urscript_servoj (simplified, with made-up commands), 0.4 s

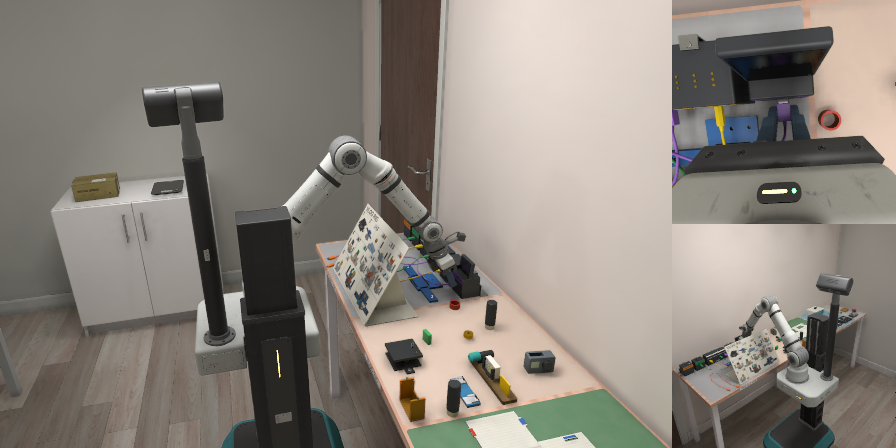R joints 91 37 105 1 16 -2, 53 -616 52, 0 -39 -92, -100 -1 0, 18. Torso joints 453. Base. Camera -1306 59 900, 90 -19 -39, -22 -98 -3
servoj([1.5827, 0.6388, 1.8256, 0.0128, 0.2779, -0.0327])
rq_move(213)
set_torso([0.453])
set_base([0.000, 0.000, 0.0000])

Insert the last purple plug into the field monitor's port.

servoj([1.5848, 0.6721, 1.7824, 0.0402, 0.2430, -0.0606])
rq_move(255)
